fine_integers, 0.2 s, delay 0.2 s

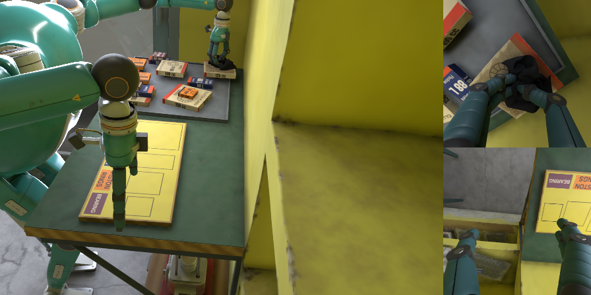R 340 -522 164, 0 -1 -100, 0 100 -1, 126, tips 0 -75 146, 12 74 147, -12 74 147. L 617 373 64, 0 0 -100, 79 62 0, 0, tips 0 5 141, 12 -8 145, -12 -7 145. Base. Camera 422 -1063 654, 14 81 -57, 99 -11 9
33957,-52239,16444,-14,-31397,79,12610,0,-7491,14558,1151,7367,14673,-1151,7366,14673,61668,37321,6419,13731,28237,23,0,0,505,14122,1151,-757,14524,-1151,-720,14492,0,0,0

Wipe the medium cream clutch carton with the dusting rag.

33981,-52254,16434,-17,-31393,82,12610,0,-7487,14560,1152,7360,14675,-1152,7360,14675,62320,35739,6268,13730,28248,-5,0,0,-1369,13019,1152,1059,13571,-1152,1077,13564,-11,-19,0
